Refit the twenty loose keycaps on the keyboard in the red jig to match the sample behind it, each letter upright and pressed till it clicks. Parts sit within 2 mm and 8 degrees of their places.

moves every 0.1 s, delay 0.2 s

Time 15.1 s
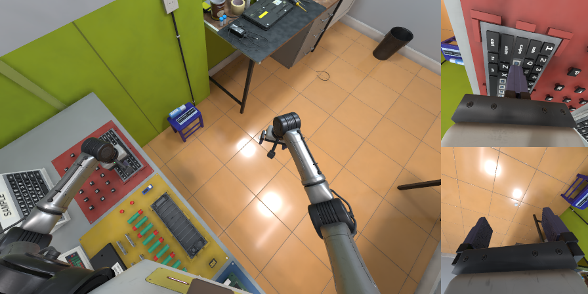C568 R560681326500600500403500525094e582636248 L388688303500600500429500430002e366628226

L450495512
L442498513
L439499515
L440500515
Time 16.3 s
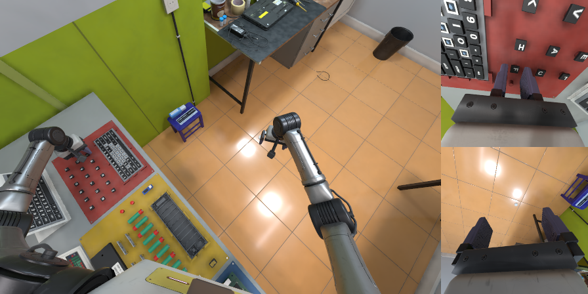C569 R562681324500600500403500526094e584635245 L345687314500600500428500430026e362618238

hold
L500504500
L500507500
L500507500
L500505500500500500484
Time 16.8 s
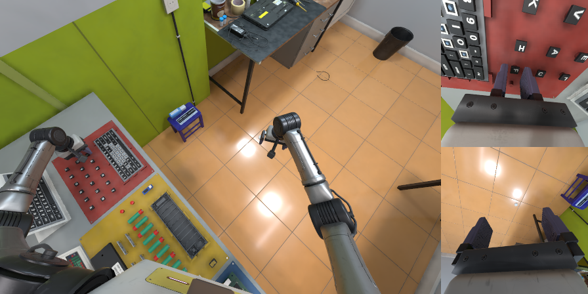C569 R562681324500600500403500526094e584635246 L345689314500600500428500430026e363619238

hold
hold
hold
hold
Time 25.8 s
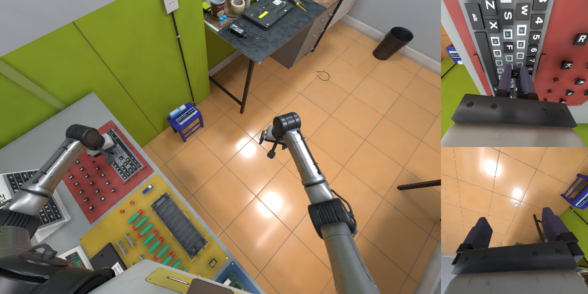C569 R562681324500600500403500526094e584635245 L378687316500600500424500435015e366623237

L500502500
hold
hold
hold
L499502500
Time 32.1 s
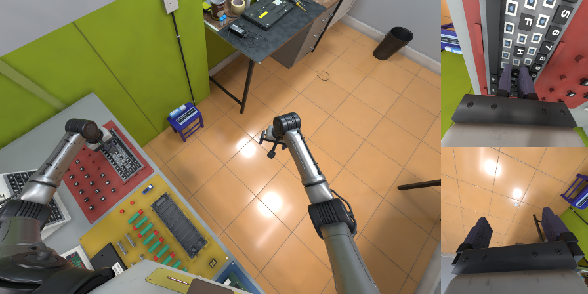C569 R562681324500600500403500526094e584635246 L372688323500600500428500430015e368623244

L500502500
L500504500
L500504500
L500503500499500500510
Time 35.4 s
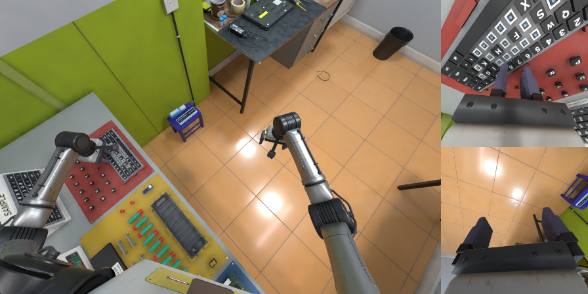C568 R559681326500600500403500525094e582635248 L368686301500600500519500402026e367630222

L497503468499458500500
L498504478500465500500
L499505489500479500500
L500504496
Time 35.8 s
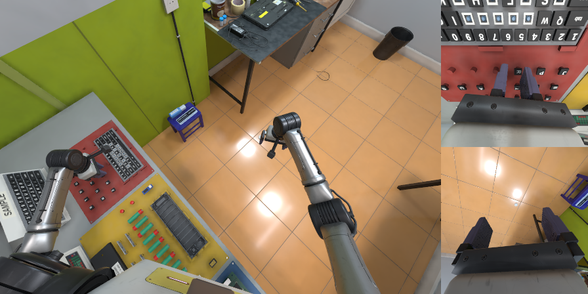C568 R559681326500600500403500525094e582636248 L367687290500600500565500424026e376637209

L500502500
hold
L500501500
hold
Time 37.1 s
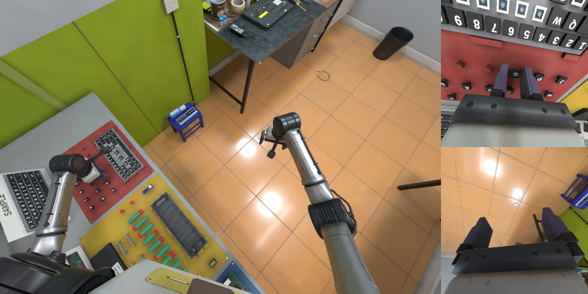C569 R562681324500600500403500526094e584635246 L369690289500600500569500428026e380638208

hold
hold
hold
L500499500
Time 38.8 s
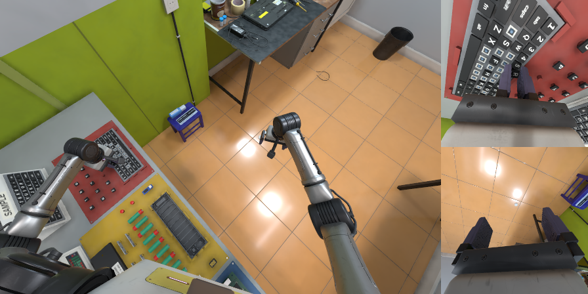C569 R562681324500600500403500526094e584635246 L381686304499600500448499415015e364623226

L502504502
hold
hold
hold
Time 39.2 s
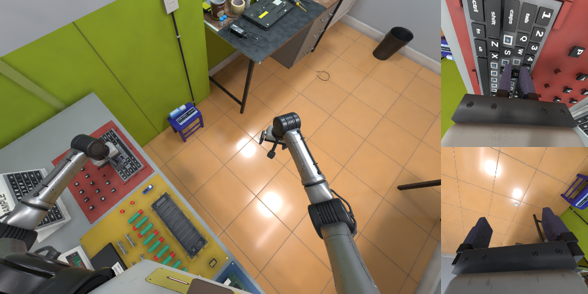C569 R562681324500600500403500526094e584635246 L383688306500600499428500431015e364622229

hold
L500502500
L500504500
L500504500501500501500
L500503500501500501510
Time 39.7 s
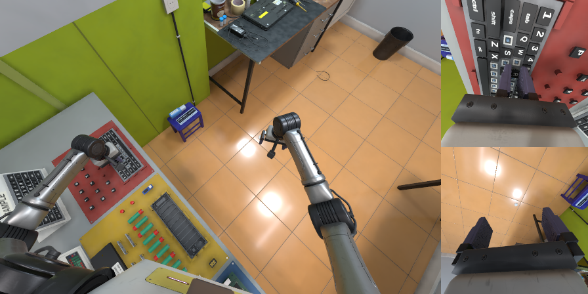C569 R562681324500600500403500526094e584635245 L383689306500600499428500430015e364623229

L500501499500500500506
hold
L500500500
hold
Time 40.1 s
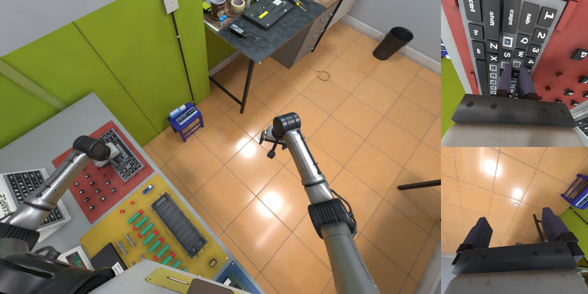C569 R562681324500600500403500526094e584635245 L383690305500600500428500430015e364623229

hold
hold
L500498500
L500496500500500500479
L500496500
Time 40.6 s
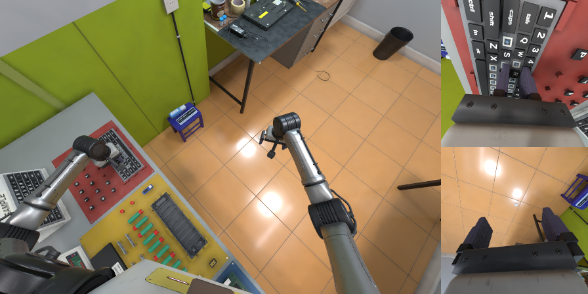C569 R562681324500600500403500526094e584635245 L383689305500600500428500430017e364623229

hold
hold
hold
L500503500
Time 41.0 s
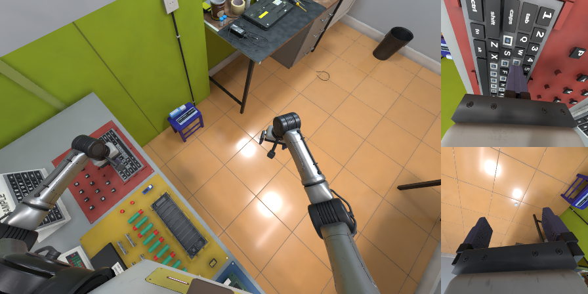C569 R562681324500600500403500526094e584635245 L383689305500600500428500430000e364623229

L500507500
L500510500
L500512500
L500512500
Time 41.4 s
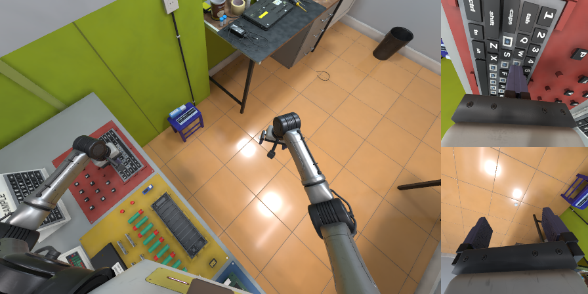C569 R562681324500600500403500526094e584635245 L383690306500600500428500430000e364623229

hold
hold
L500503499
L499494497501500500526
L497488487
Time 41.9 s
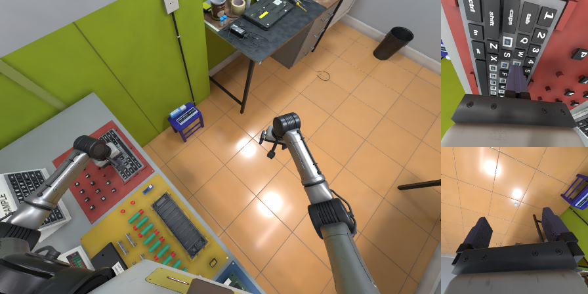C569 R562681324500600500403500526094e584635245 L383690306500600500428500430000e364623229

L493486474
L489492459
L488498451
L490503454
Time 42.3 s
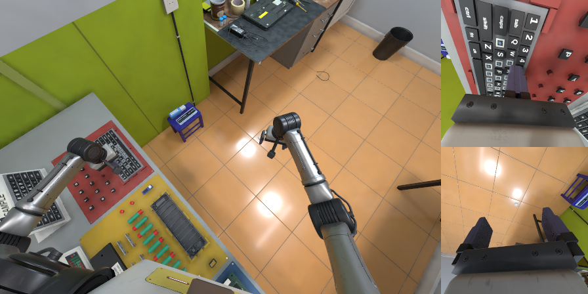C569 R562681324500600500403500526094e584635245 L381686298500600501428500430004e360618219

L492505464
L496505481
L498504494
hold
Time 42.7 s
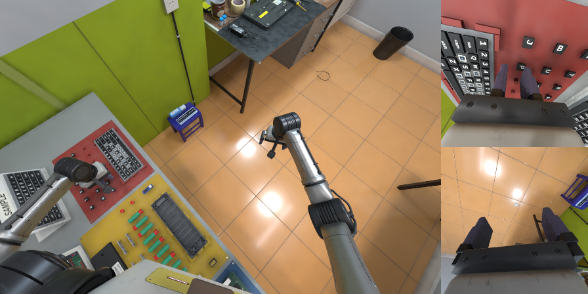C569 R562681324500600500403500526094e584635246 L377687281500600501428500430026e359614205

hold
hold
L500504500
L500507501499500500500
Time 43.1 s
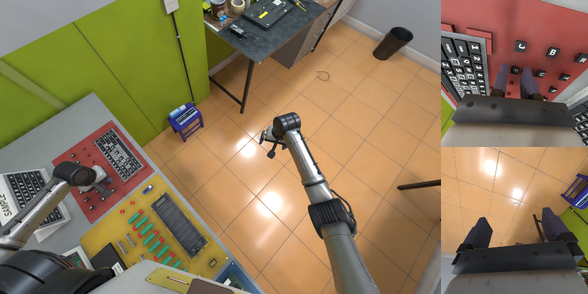C569 R562681324500600500403500526094e584635245 L377688281500600501428500430026e359614205

L500507501
L500504500500500500484
L500502500
hold
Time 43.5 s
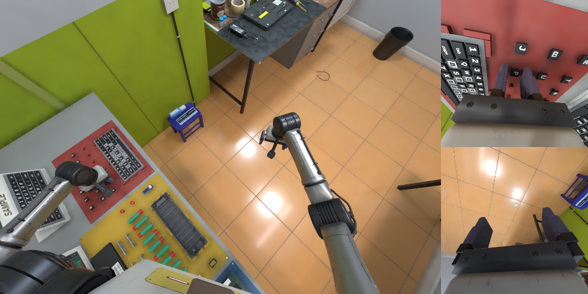C569 R562681324500600500403500526094e584635246 L377690281500600500428500430026e360615206

hold
L500500500
hold
hold
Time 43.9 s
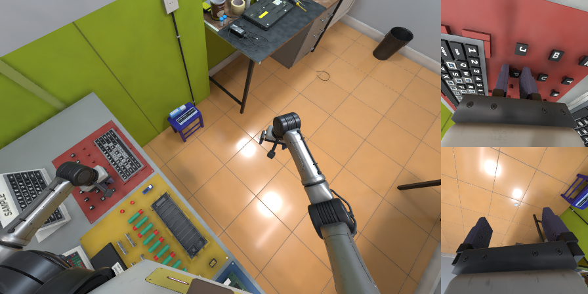C569 R562681324500600500403500526094e584635246 L377690281500600500428500430016e360615206

hold
L500499500500500500494
L500495500
L500491502
L497490510
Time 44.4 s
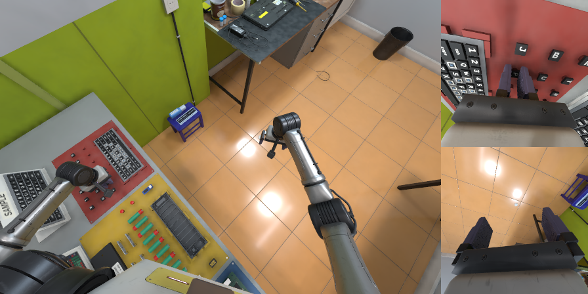C569 R562681324500600500403500526094e584635245 L377689281500600500428500430015e360615206

L493492521
L489494536
L486496548
L483498556
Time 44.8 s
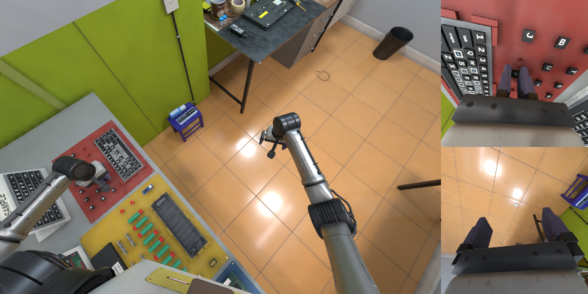C569 R562681324500600500403500526094e584635246 L374686289500600500428500430015e359615213

L482499559
L482500557
L484502552
L488505541
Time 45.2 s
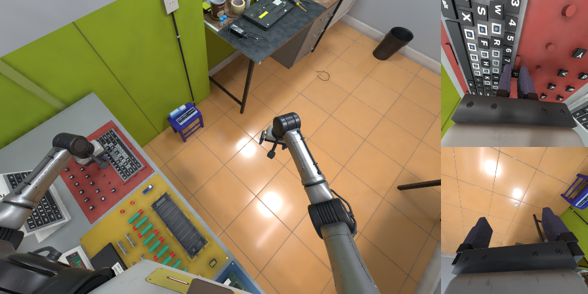C569 R562681324500600500403500526094e584635245 L367686313500600500428500430015e361618234

L492507529
L496507515500500501500
L498505505
L500503500
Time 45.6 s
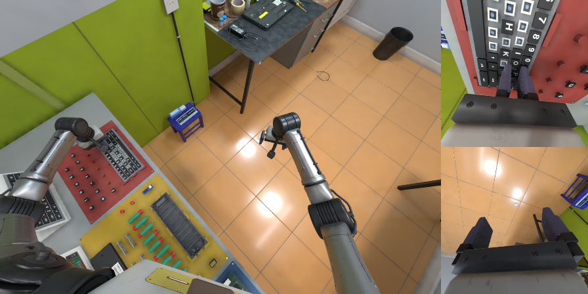C569 R562681324500600500403500526094e584635245 L363688326500600500428500430015e366620247

hold
hold
hold
L500502499
L500504499
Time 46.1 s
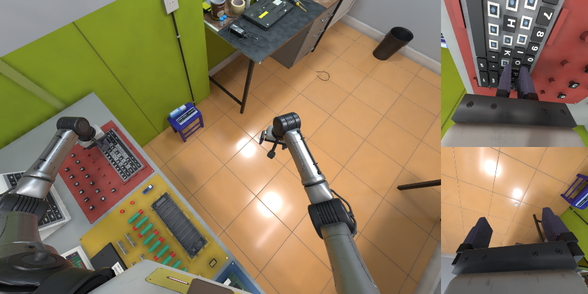C569 R562681324500600500403500526094e584635245 L363689326500600500428500430015e367621247

L500504500
L500503501500500499510
L500501500500500500506
hold
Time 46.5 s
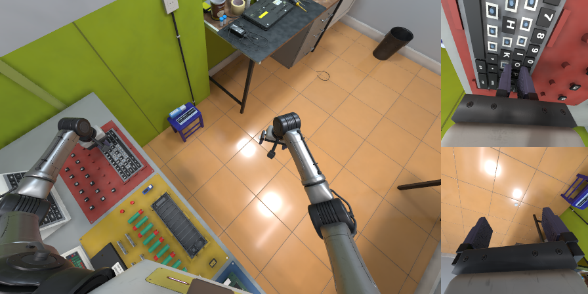C569 R562681324500600500403500526094e584635246 L363690326500600500428500430015e367621248

L500500500500500500500
hold
hold
hold
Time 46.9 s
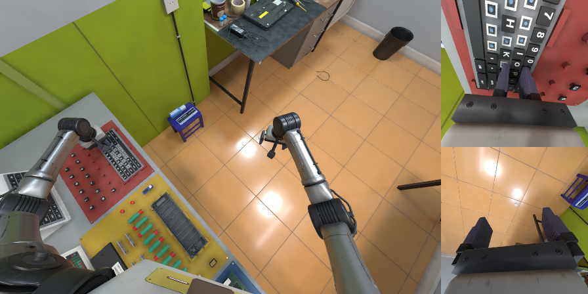C569 R562681324500600500403500526094e584635246 L363690326500600500428500430021e367621247

L500498500
L500496500500500500479
L500496500
hold
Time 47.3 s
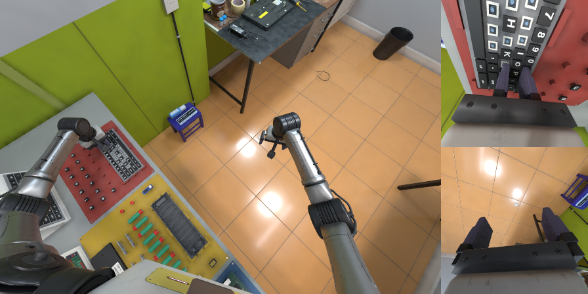C569 R562681324500600500403500526094e584635245 L363689326500600500428500430021e367621247

hold
hold
hold
hold
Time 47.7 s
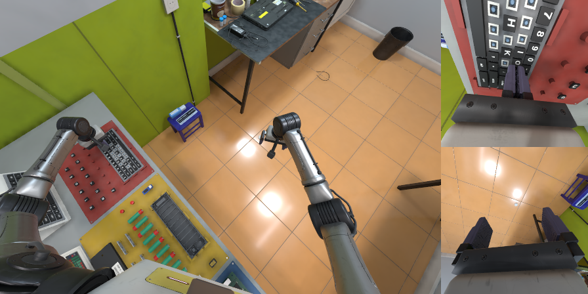C569 R562681324500600500403500526094e584635245 L363689326500600500428500430000e367621247

L500503500
L500507500
L501510500
L501512499
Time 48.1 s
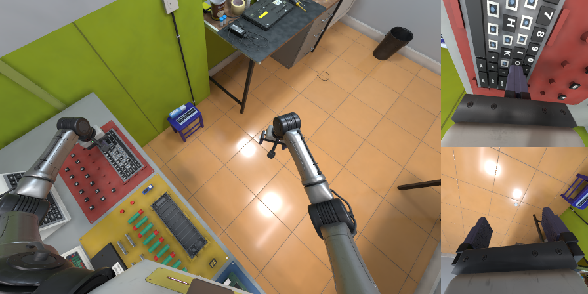C569 R562681324500600500403500526094e584635246 L363690326500600500428500430000e367621248

L501512499
hold
hold
L501503499
L502495497500500500526
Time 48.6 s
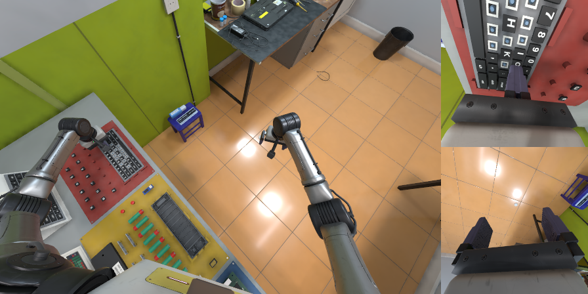C569 R562681324500600500403500526094e584635245 L363690326500600500428500430000e368622248

L505490490
L507488481
L512492469
L517495458
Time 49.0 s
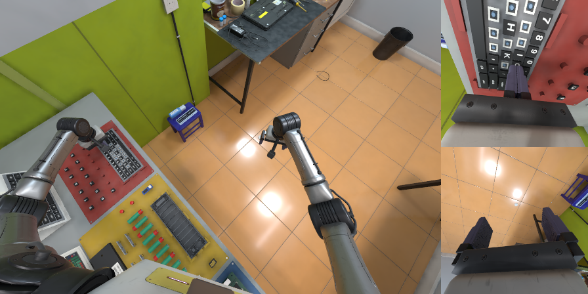C569 R562681324500600500403500526094e584635245 L365687322500600500429500430013e364620243

L521498448
L523500443
L524500441
L524500442
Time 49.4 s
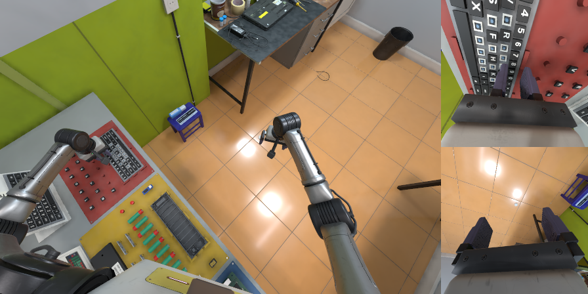C569 R562681324500600500403500526094e584635245 L373685302500600500428500430026e359616225

L523502446
L520503452
L515503463
L510503474
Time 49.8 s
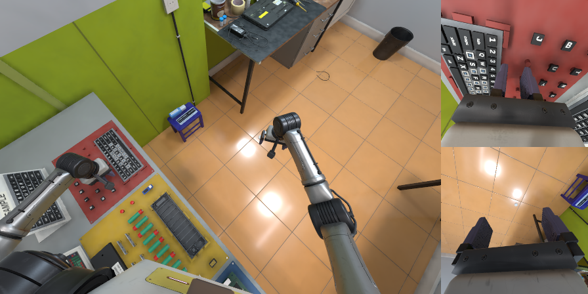C569 R562681324500600500403500526094e584635246 L381686282500600500429500430026e359614206

L505504487
L502504496
hold
hold
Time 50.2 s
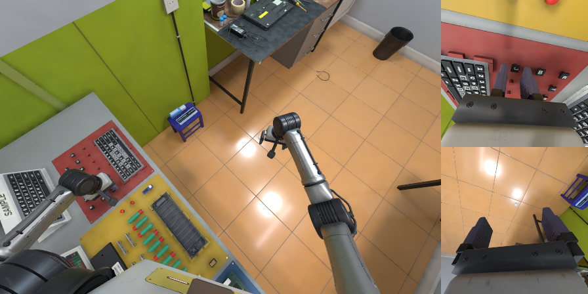C569 R562681324500600500403500526094e584635246 L385687273500600500429500430026e360613200

hold
L500504500
L500507500
L500507500
L500505500500501500484
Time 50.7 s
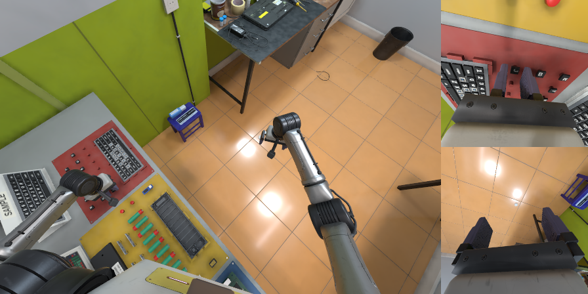C569 R562681324500600500403500526094e584635245 L385689273500600500429500430026e361614200

hold
L499501500500500500500
hold
hold
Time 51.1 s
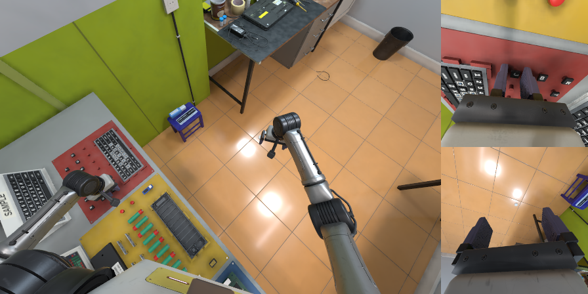C569 R562681324500600500403500526094e584635245 L385690273500600500428500431025e361615200

hold
L500499500
L500495500500500500494
L500490501
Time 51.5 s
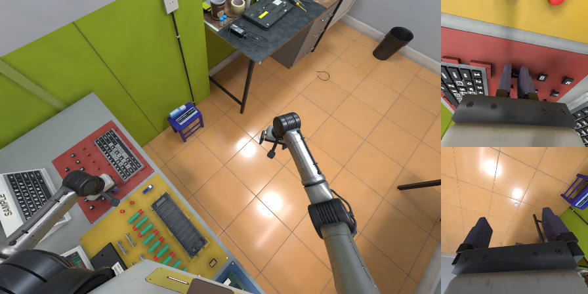C569 R562681324500600500403500526094e584635245 L385690273500600500428500430015e361615200

L498489510
L496492523
L493495539
L491496550
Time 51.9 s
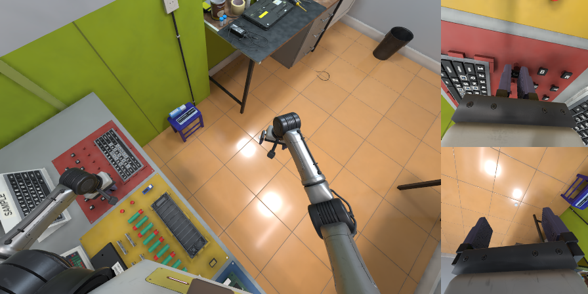C569 R562681324500600500403500526094e584635246 L384687277500600500428500430015e360614204

L489498558
L488499562
L488500561
L489502555
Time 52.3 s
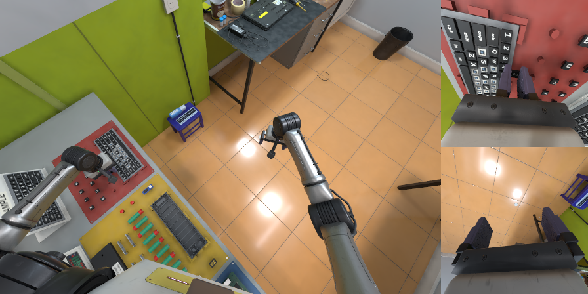C569 R562681324500600500403500526094e584635245 L380686300500600499428500430015e360618224

L491505542
L494507530
L498506515
L500505505
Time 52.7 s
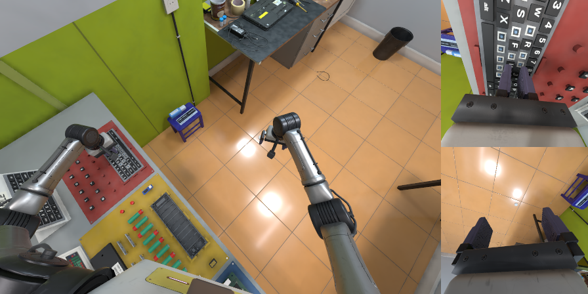C569 R562681324500600500403500526094e584635245 L376687318500600500428500430015e365622240

hold
hold
hold
L500502500
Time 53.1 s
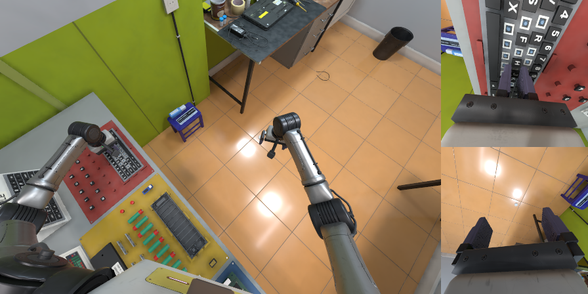C569 R562681324500600500403500526094e584635246 L376688320500600500428500430015e366622241

L500504500
L500504500
L500502500500500500510
L500501500500500500506
hold
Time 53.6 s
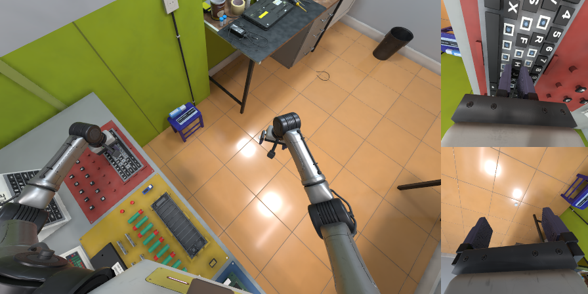C569 R562681324500600500403500526094e584635245 L376690320500600500428500430015e367623241

hold
hold
hold
hold
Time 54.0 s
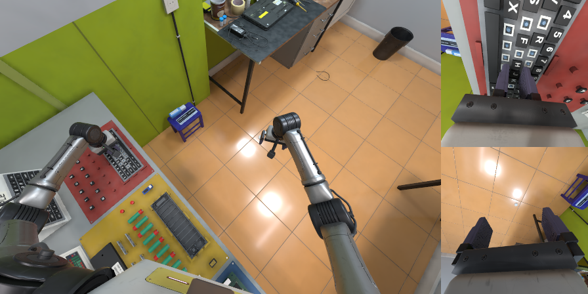C569 R562681324500600500403500526094e584635245 L376690320500600500428500430021e367623241

L500498500
L500496500500500500479
L499496500
hold
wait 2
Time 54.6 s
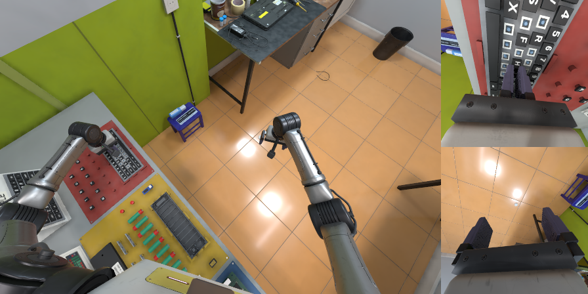C569 R562681324500600500403500526094e584635245 L375689320500600500428500430000e366622241

L501503500
L500506500
L500510500
L500512500
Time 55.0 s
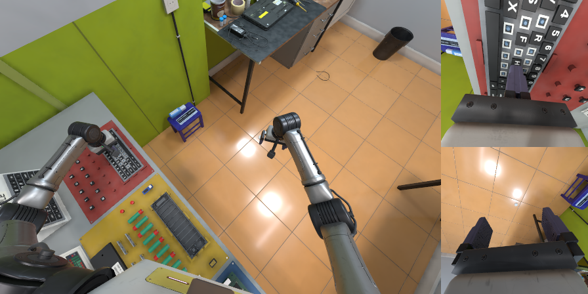C569 R562681324500600500403500526094e584635246 L376690320500600500428500430000e366623241

L500513500
hold
hold
hold
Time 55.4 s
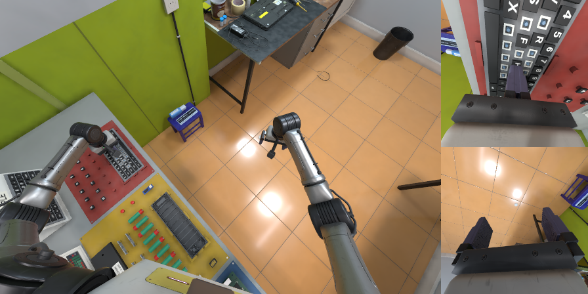C569 R562681324500600500403500526094e584635246 L376690320500600500428500430000e367623242

L500503500
L498494500500500500526
L489489498
L476488497
L461492495
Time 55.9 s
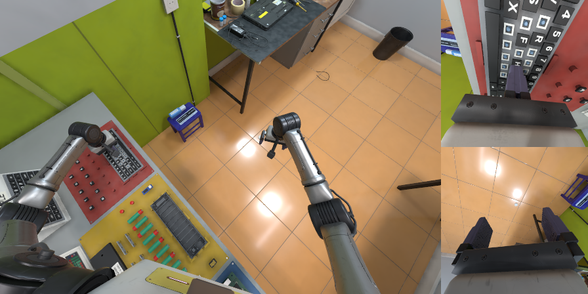C569 R562681324500600500403500526094e584635245 L374688320500600500428500430000e365622241

L450495493
L441497491
L437500491
L439501491
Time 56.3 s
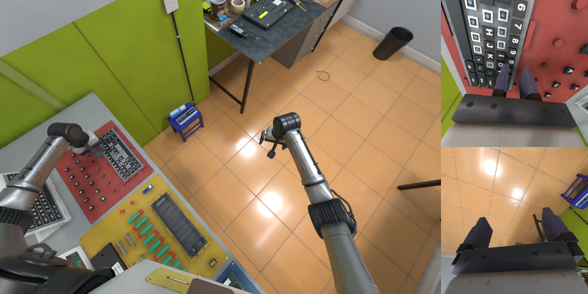C569 R562681324500600500403500526094e584635245 L355685317501600500428500430026e361616239

L445501492
L456502494
L469504496
L484505498500500501500
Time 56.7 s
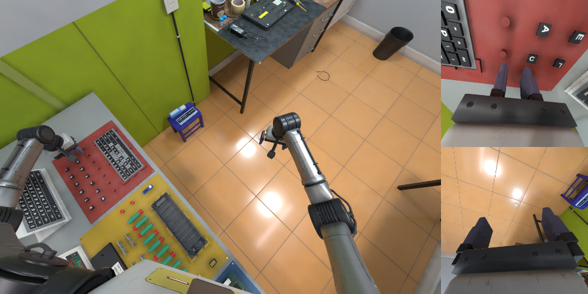C569 R562681324500600500403500526094e584635245 L330686313501600500428501430026e359613242

L495504499
hold
hold
hold
